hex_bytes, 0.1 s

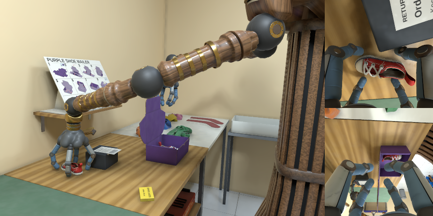R 24 201 1481, -13 93 -35, 44 -26 -86, 46, tips 0 -33 179, 33 0 179, 0 32 179, -32 0 179. L -398 449 1045, -8 100 5, 99 7 14, 112, tips 0 66 179, 65 0 179, 0 -65 179, -65 0 179. Base. Camera 471, 1 16 99, 100 -3 0

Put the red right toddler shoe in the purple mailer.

800800800800800800C478008008008008008008008008008008008008008008008008008006EC8007F37FE7E28007FF80081C7FF81B8067FF800800800
